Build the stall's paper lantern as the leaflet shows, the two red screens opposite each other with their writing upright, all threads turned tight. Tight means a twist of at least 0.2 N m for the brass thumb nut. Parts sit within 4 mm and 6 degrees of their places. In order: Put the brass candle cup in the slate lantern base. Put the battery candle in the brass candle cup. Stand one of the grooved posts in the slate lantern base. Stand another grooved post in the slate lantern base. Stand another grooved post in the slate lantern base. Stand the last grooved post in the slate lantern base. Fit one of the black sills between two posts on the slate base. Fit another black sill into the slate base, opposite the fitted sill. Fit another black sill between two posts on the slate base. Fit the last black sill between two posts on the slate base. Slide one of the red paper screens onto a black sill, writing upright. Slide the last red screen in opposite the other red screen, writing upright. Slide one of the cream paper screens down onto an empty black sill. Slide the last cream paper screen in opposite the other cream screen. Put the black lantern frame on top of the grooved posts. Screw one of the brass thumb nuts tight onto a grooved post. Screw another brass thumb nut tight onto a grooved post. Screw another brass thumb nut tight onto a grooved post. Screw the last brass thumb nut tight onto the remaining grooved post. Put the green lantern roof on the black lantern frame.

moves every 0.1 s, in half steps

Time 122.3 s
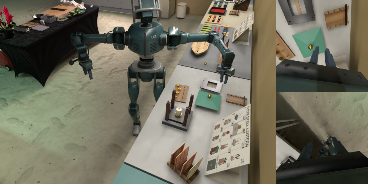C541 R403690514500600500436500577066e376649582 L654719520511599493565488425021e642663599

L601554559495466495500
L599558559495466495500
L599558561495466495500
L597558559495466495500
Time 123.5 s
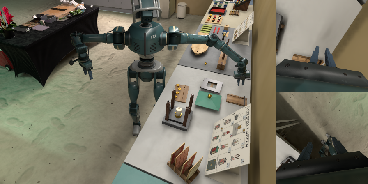C541 R403690514500600500436500577066e376649582 L711754556523597496595476482021e641670597

hold
L500498498
hold
hold
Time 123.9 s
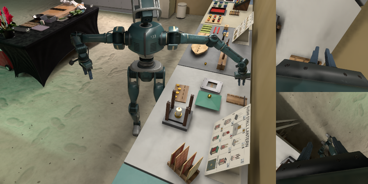C541 R403690514500600500436500577066e376649582 L712754556524597496595476483021e641670596

hold
B498502495
B492505482
B485510463
B479514448
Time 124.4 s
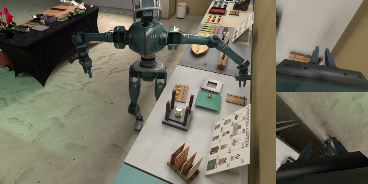C541 R401691522500600501440500580066e377649592 L711754548524597495594476478021e643670592

B476516440
L502502500 B476516441
B479514448
B485510463
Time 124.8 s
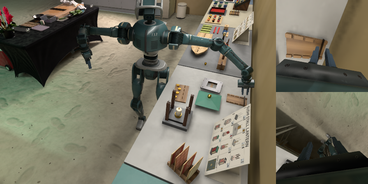C541 R396690551500600500454500589066e384649624 L706754524523597491589476462021e647670578

B493504482
hold
hold
hold
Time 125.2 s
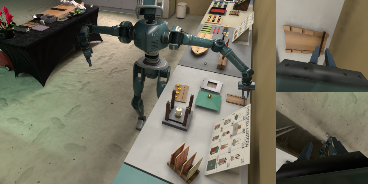C541 R396690557500600500457500590066e386649630 L705754519522597490588476459021e647670576

hold
hold
hold
hold
Le499510506
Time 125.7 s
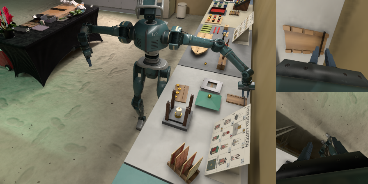C541 R396690556500600500457500590066e386649629 L705754520522597490588476459021e647670576

Le498524510
Le495532513
L502500500e494534509
Le490538510
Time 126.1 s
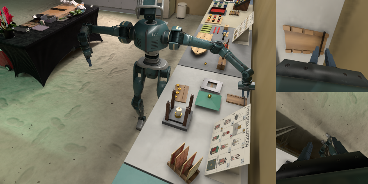C541 R396690556500600500457500590066e386649629 L705754520522597490588476459021e646676578

L500498500e490538508
Le491536504
Le489532502
hold
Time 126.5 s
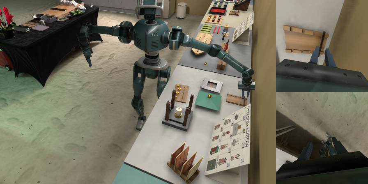C541 R396690556500600500457500590066e386649629 L705754520522597490588476459021e644684579

hold
hold
L500522498500500498500
L503546494499500496500e489526484
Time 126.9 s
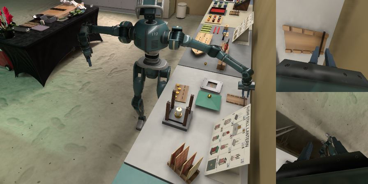C541 R396690557500600500457500590066e386649629 L705756519523597490588475459021e644685579

L509556496e483536470
L509552494e479534460
L507530495e485520469
hold
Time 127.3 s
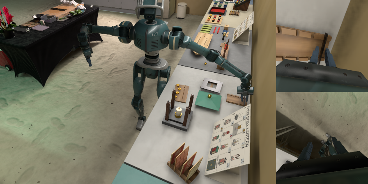C541 R396690556500600500457500590066e386649629 L706765518524597490588474459021e640691572

hold
L500500500500500500479
hold
L500500500
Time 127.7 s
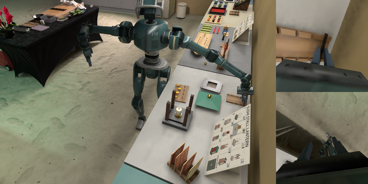C541 R396690556500600500457500590066e386649629 L706766519524597490588474459008e640691572

hold
hold
hold
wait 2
L493476503
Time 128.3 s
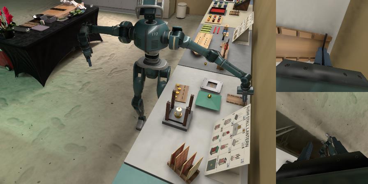C541 R396690556500600500457500590066e386649629 L706766519524597490588474459004e640691572

L485454503500504500500
L465448502502524500500
L443452500504546501500
L429454499504560499500
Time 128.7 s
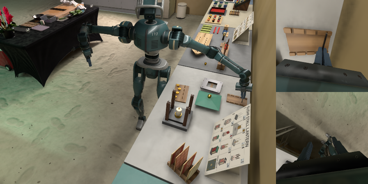C541 R396690556500600500457500590066e386649629 L699756519522597487580475445004e642689584

L421454500504568499500
L416454501506570501500
L415454499506572501500
L417454499506572501500e500490535
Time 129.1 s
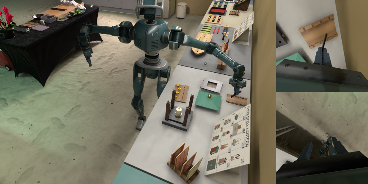C541 R396690556500600500457500590066e386649629 L682746518515597482543477413004e643686596

L417454499504572501500e499492526
L417456499504572501500e500490520
L417456499506572501500e504484513
L417458499506572501500e505484507
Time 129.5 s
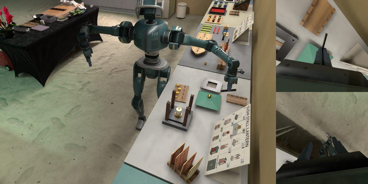C541 R396690556500600500457500590066e386649629 L665736518505598481494481402004e643683601

L419458497504572501500e504486501
L422462494504572499500e505486495
L422464494502570498500e506484487
L425466490502570498500e508486479
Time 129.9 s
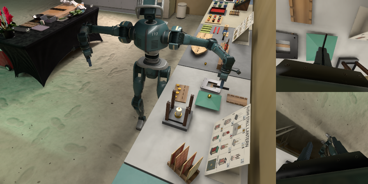C541 R396690556500600500457500590066e386649629 L648728517497599484445484418004e644680601

L428470491502570498500
L431472489503570496500
L431474489501570496500
L432476485501572496500e507486461
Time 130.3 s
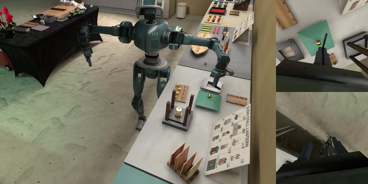C541 R396690556500600500457500590066e386649629 L633721515492599488411487455004e646676595

L433478486501570496500e506486456
L436478484501570496500e505482450
L436480484501570496500e504480448
L436482482501570496500
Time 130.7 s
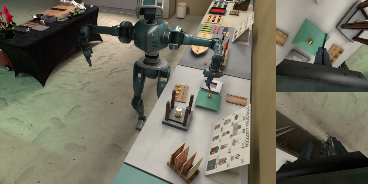C541 R396690556500600500457500590066e386649629 L619717511490599494401491505004e647672585

L437482480498570498500
L440484481498568498500
L441484479499568496500
L441486479499570496500
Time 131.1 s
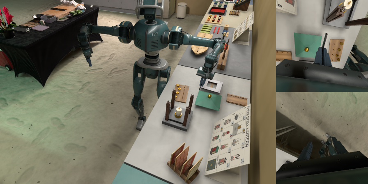C541 R396690556500600500457500590066e386649629 L606714507491600499416493554004e647666573

L439486477499570496500
L441488477496570497500
L443488477496570497500
L444490475496570497500
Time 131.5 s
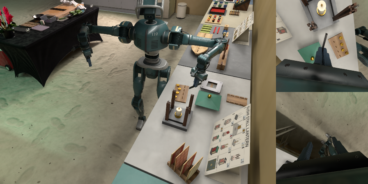C541 R396690556500600500457500590066e386649629 L593711502494600501454497589004e644660559

L444490473497568495500
L444492473497568495500
L444492473496570497500e465466445
L446492472496568497500
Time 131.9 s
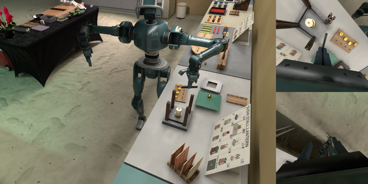C541 R396690556500600500457500590066e386649629 L582709497498600501497499600004e637653546

L450490472496564497500
L461496481498550498500
L474498487498534500500
L487498494498516500500
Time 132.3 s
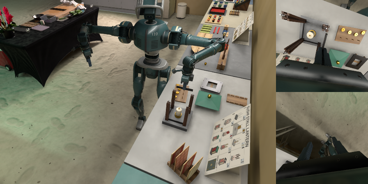C541 R396690556500600500457500590066e386649629 L572708492500600500540500592004e631649538

hold
L500500500
hold
L500502500
L500514500
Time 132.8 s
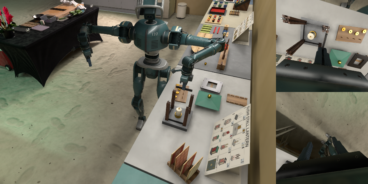C541 R396690556500600500457500590066e386649629 L571708492500600499542500591004e630649538

L500526500500502500500
L500532500
L500528500
L500522500
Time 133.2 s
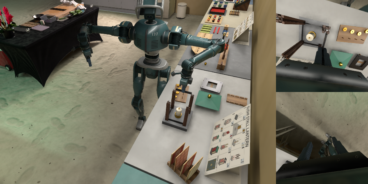C541 R396690556500600500457500590066e386649629 L571715492500600500543500590004e630651537

L500516500
L500516500
L500514500
hold
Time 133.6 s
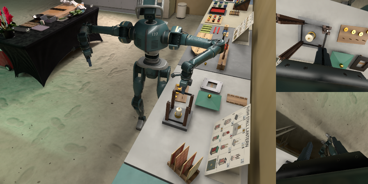C541 R396690556500600500457500590066e386649629 L571718492500600500543500590004e630651537

L500502500
hold
hold
L500526498498500502500
L500554498493500503500
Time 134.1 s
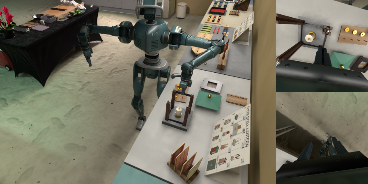C541 R396690556500600500457500590066e386649629 L571719492500600499543501590004e630652537

L500572500491500504500
L500574500491500504500
L500580500493498505500e498512498
L498584500493498503500e492512488
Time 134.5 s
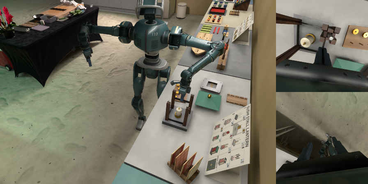C541 R396690556500600500457500590066e386649629 L572738492497600493542508590004e630656537

L498586498e485516481
L500588498e480518474
L500576500e479518480
L500558500e486524487
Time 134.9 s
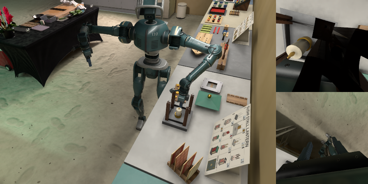C541 R396690556500600500457500590066e386649629 L571755492497600492543509590004e626659532

L500540500e495520495
L500526500e496516497
L498512500
hold
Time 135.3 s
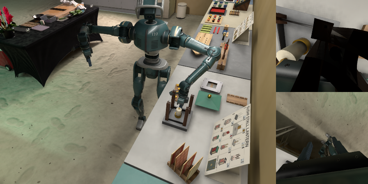C541 R396690557500600500457500590066e386649629 L571759492497600491543509590004e625663531

L500504500
hold
R500502498500502500460 L500504500500500500517
R504512491500516500500
R508524481500530500500 L500498500
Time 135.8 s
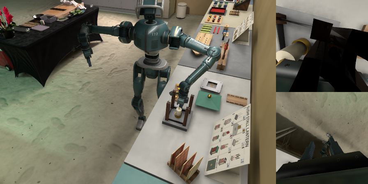C541 R396691556500600500461500592052e386649629 L571760492497600491543509590012e625663531

R511538474500546500500 L500472500
R514546468500558500500 L500444500
R516550466500562500500 L500428500
R515550464500564500500 L500420500
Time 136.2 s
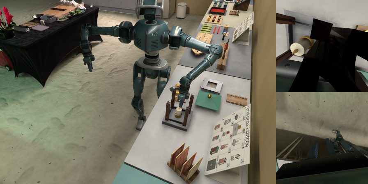C541 R399702548500600500505500600026e386650623 L571748492497600491542510590021e628660534

R515550464500566500500 L500416500
R515550464500566500500e503500460 L500412500
R515550464500564500500e505498460 L500398502502502500500
R514548466500560500500 L502384502
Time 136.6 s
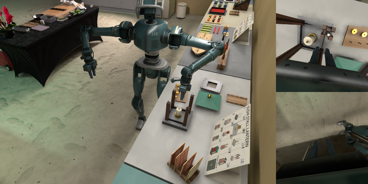C541 R402711542500600501545499589026e387650614 L571730492497600491543509590021e632656539

R511540472500550500500 L506378501502500500500
R510528479498538500500 L510376500502496498500
R506516489498522500500 L520382500507492497500e499472504
L529390499511490496500
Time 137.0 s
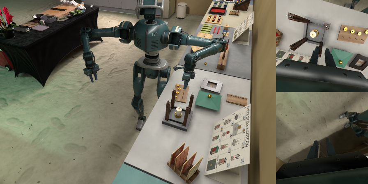C541 R404718537501600500569499572026e388651609 L574702491498600494539506592021e634652542

L533414500513490496500
R500500500 L531442500511490496500
L519472497
L506490499502498498500
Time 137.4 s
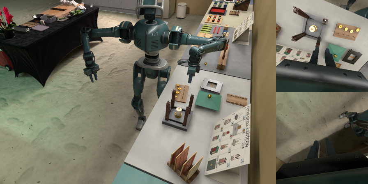C541 R404718537501600500569500573026e388651609 L580691491500600500534500594021e633649542

hold
hold
hold
B502498504
B504496510
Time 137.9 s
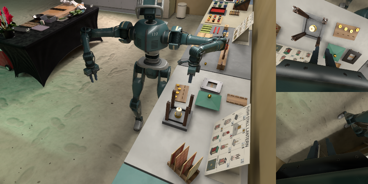C541 R404718537501600500568500573026e387651609 L580691491500600500534500594021e633649542

B507493518
B510490525
B514487532
B517485538
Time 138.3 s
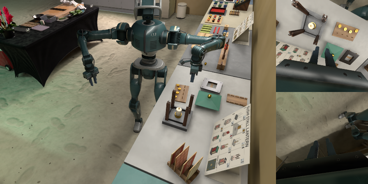C541 R405718524501600500562500578026e383651597 L584691494500600500526500597021e633649547

B519483545
B521481551
B524478557
B527476562
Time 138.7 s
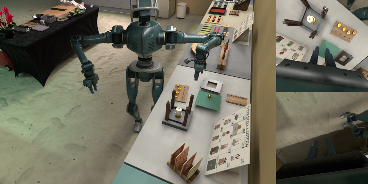C541 R409718504501600500551500586026e377651571 L591691498500600500513500599021e632649559

B529475567
B531474572
B533472576
B534470578
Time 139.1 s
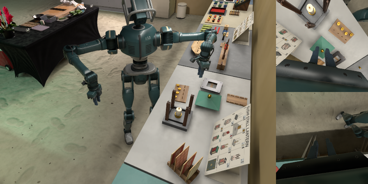C541 R423718470501600500529500596026e376651533 L601691507500600500489500599021e627649574

B535469581
B536469584
B537469586
B538469586
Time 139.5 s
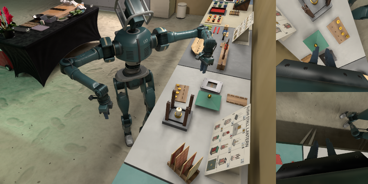C541 R442718443501600500508499600026e384651489 L607691518500600500468500595021e618649591

B538469586
B537468586
B536468585
B536469584
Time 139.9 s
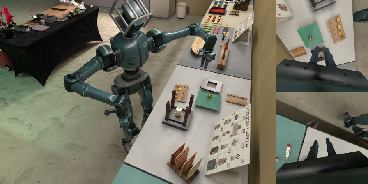C541 R475718415500600501479499598026e403651447 L613691533500600500442500582021e604649604

B536470582
B534471578
B532472574
B530474570
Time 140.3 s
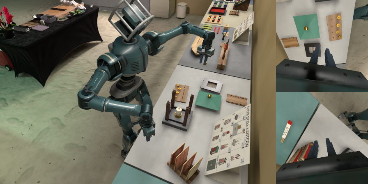C541 R507718399500600501458499591026e430651414 L614691546500600500425500566021e589649614

B528476565
B526477560
B524479556
B521481550
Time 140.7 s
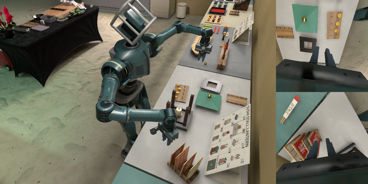C541 R533718393500600501442499582026e456651393 L613691556500600500415500552021e576649619

B518483544
B515485536
B512488530
B509491523
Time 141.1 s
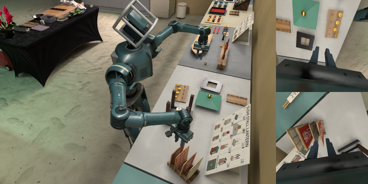C541 R549718391500600501434499575026e474651383 L611691562500600500410500543021e567649620

B506494516
B504497508
hold
hold
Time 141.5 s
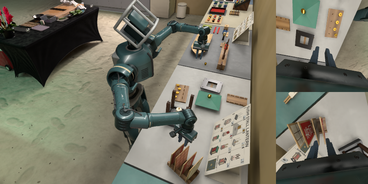C541 R552718391500600501433499574026e479651381 L611691563500600500409500541021e565649621

hold
hold
hold
R492510499
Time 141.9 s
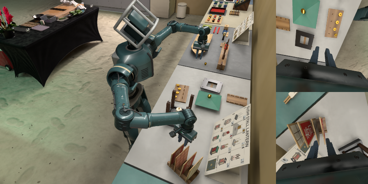C541 R552718391500600501433500574026e479651381 L611691563500600500409500541021e565649621

R482520497500502500500
R477526494
R481522494500502500500
R488514498
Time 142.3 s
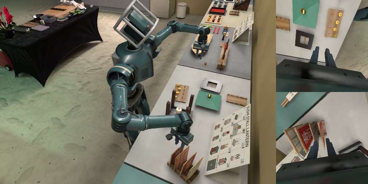C541 R548723390500600501434499575026e475653380 L611691563500600500409500541021e565649621

hold
hold
hold
R496520501498502500500
R493538503498504500500
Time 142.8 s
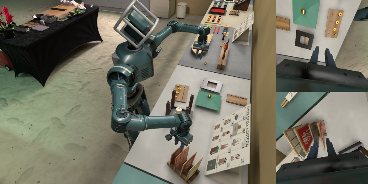C541 R548724390500600500434500575026e475654380 L611691563500600500409500541021e565649621

R494550501
R498548500
R500530500
R500510500
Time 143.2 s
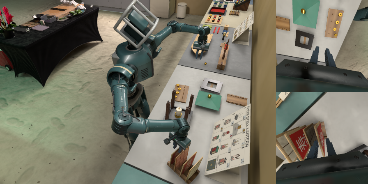C541 R547733391500600500435500576026e476657380 L611691563500600500409500541021e565649621

hold
R500500500500500500474
R500500500
hold
hold
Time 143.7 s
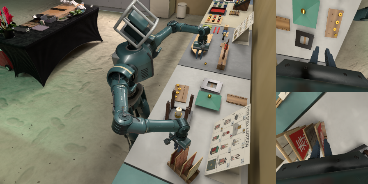C541 R547734391500600500435500576009e476657380 L611691563500600500409500541021e565649621

hold
hold
hold
hold
R502472502
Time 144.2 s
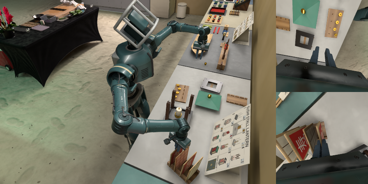C541 R547733391500600500435500576004e476657380 L611691563500600500409500541021e565649621

R505444505
R520420524500496500500
R535412543500492500500e530466505
R547404555500488500500e547456511
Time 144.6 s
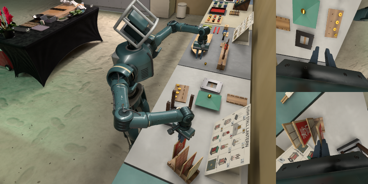C541 R551719395501600500433500574004e478652380 L611691563500600500409500541021e565649621

R550400560500488500500
R549398564500488500500
R548402568500488500500
R547408574500488500500
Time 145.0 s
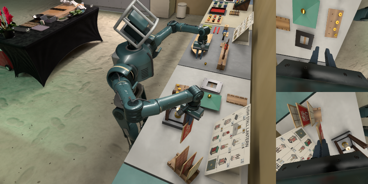C541 R563695411501600500426501567004e490643384 L611691563500600500409500541021e565649621

R548412582500486500500
R546418590500486500500e569450545
R543426595500486500500
R538436603500484500500
